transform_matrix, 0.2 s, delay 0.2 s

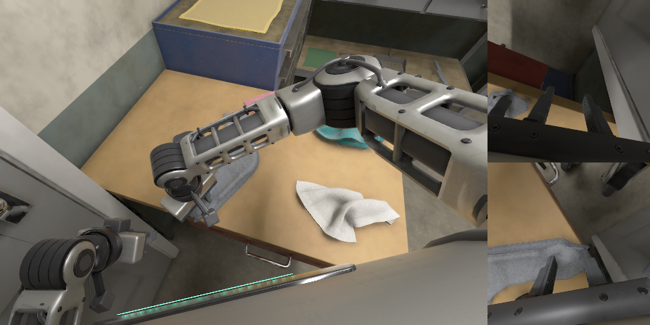R 321 52 833, 5 -6 -100, -66 75 -7, 40. L 281 192 833, 39 -12 -91, 29 96 0, 46. Base. Head -12 57. Camera 108 -13 1339, 53 -11 -84, -20 -98 0
right matrix: -0.749 -0.661 0.047 0.321 -0.663 0.747 -0.056 0.052 0.002 -0.073 -0.997 0.833; gripper: 0.040
left matrix: -0.874 0.290 0.390 0.281 0.265 0.957 -0.117 0.192 -0.407 0.001 -0.913 0.833; gripper: 0.046
base: 0.000 0.000 0.000
head: -0.201 1.001

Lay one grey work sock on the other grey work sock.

right matrix: -0.749 -0.661 0.047 0.321 -0.663 0.747 -0.056 0.051 0.002 -0.073 -0.997 0.819
head: -0.199 1.001
